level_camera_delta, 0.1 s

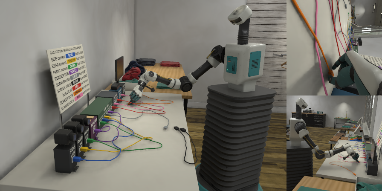R -76 510 1530, -66 75 -11, 16 0 -99, 10, tips 15 29 125, 15 65 126, 6 43 74, -10 40 66, -22 39 59. Base. Camera 1325, 1 28 96, 100 -2 0

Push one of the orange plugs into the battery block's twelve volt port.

R500503501500500500499t500500500i500500500m500500500r500500500l500500500 B500500500
